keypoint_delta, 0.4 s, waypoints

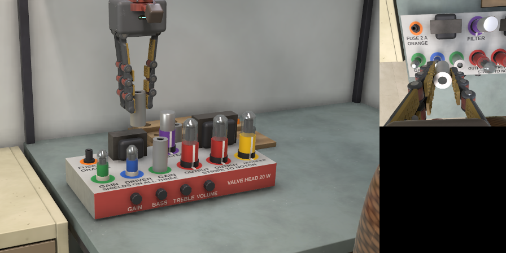R -84 307 1077, 1 100 0, 89 -1 45, 26. Base. Camera 505, 1 32 95, 100 -3 0

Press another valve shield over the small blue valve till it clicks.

R492528487506500501490501493 B500500500
